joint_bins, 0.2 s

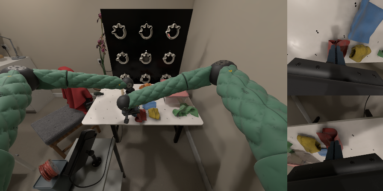R joints 94 14 -111 111 -116 86 -84, 673 85 64, 39 -20 -90, -5 97 -24, 2. L joints 94 38 -110 101 -81 60 62, 774 90 64, -3 -25 -97, 5 -97 25, 3. Torso joints 640. Base. Head 2 36. Camera 153 6 633, 80 3 -60, 4 -100 0

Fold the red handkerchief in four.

125 118 124 119 129 134 128 8 121 136 130 128 129 119 118 9 128 128 128 128 128 128
